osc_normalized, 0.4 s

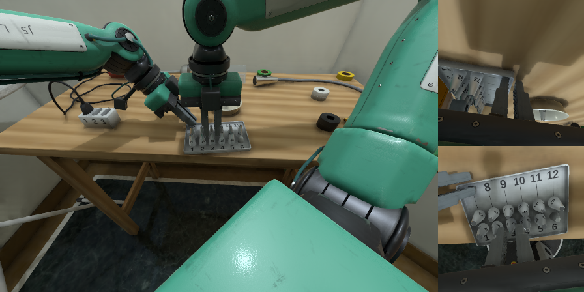R 344 -239 46, 0 0 -100, -61 -79 0, 13. L 434 -241 22, -35 -45 -82, 79 -61 0, 8. Camera 114 -56 283, 53 -47 -71, -67 -75 0

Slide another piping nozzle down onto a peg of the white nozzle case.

[-0.089, -0.116, 0.307, 0.004, 0.001, 0.000, -0.36, 0.000, 0.000, 0.000, 0.000, 0.000, 0.000, 0.63]
